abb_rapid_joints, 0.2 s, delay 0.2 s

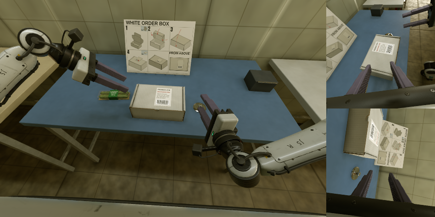R joints 85 41 -131 138 -22 -92 -151, 472 -134 154, 96 15 -25, 25 -1 97, 50. L joints 52 53 -40 96 -83 74 -39, 534 182 188, 24 -66 -71, -94 -34 0, 60. Torso joints 345. Base. Head 3 52. Camera 145 4 527, 62 3 -78, 5 -100 0
T_ROB_R: MoveAbsJ [84.7,40.5,-131.1,138.5,-21.7,-92.4,-151.1], vmax, fine, tool0;
T_ROB_R: g_MoveTo 50.1;
T_ROB_L: MoveAbsJ [51.7,52.7,-39.6,96.3,-83.0,73.9,-39.4], vmax, fine, tool0;
T_ROB_L: g_MoveTo 60.0;
Set_torso [345.0];
Set_base [0.0,0.0,0.0];
Set_head [2.8,51.7];

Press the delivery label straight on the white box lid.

Stop;
